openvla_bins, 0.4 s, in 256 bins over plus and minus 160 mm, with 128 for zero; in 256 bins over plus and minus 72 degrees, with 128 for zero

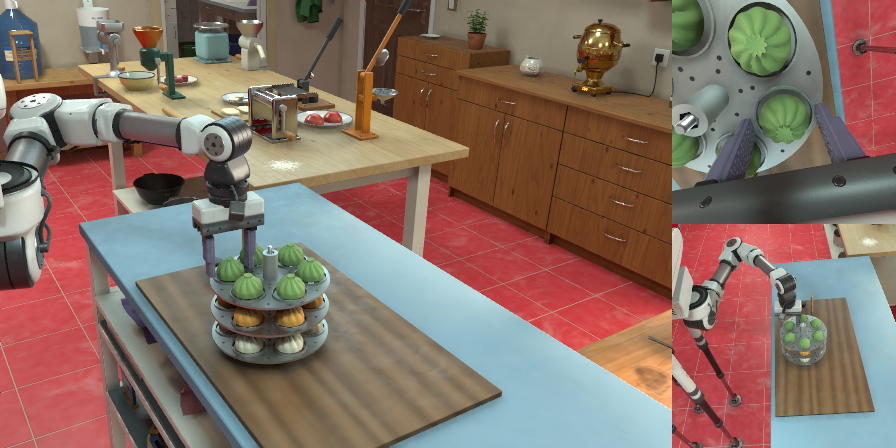R -183 71 1180, -3 92 39, -86 18 -49, 60. Base. Camera 706, 4 -92 -40

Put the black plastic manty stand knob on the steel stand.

126 122 126 128 128 128 139 128 128 128
